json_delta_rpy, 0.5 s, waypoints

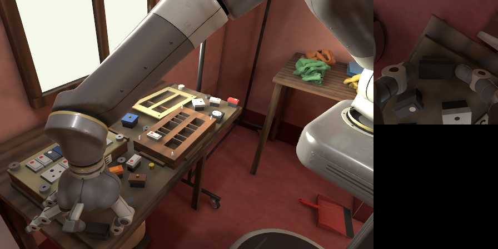R 359 568 58, 3 3 -100, 71 70 4, 54, tips 0 -40 176, 30 124 157, 0 37 178, -30 124 157. Camera 4 662 566, 59 -57 -57, -66 -75 7

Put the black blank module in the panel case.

{"arm": {"position": {"x": 0.1, "y": 0.0, "z": -0.1}, "grip": 0.18, "thumb": {"thumb_x": 0.0, "thumb_y": 9.1, "thumb_z": -1.0}, "index": {"index_x": 0.0, "index_y": -1.0, "index_z": 1.0}, "middle": {"middle_x": 0.0, "middle_y": -11.1, "middle_z": -1.0}, "ring": {"ring_x": 0.0, "ring_y": -1.0, "ring_z": 1.0}}}
